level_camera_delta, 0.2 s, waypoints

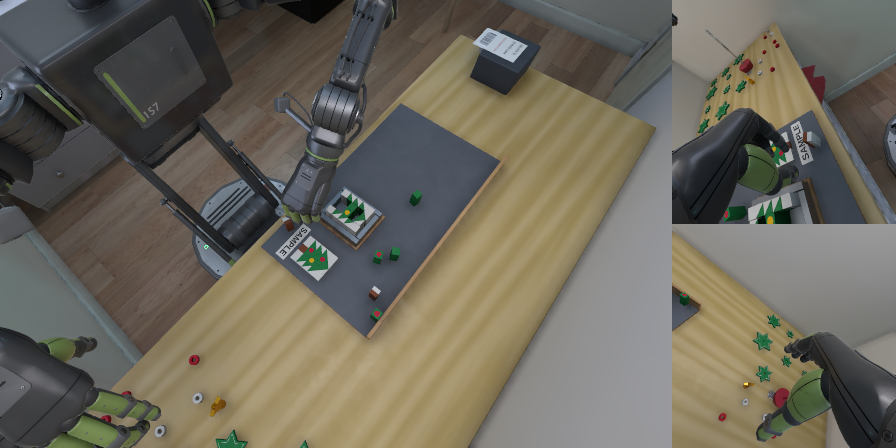R -267 399 -16, 0 100 0, 77 0 -64, 96, tips 15 -12 123, 21 106 124, 4 106 125, -13 107 122, -28 104 102. L -86 591 287, 0 100 -1, 56 1 83, 11, tips 15 -29 124, 15 -65 126, 6 -43 74, -10 -40 66, -21 -39 59. Base. Camera 672, -4 92 40, 100 4 0

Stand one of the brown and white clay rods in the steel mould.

R500500500500500500500 L466507494500548499499t500500500i500500500m500500500r500500500l500500499 B500500500
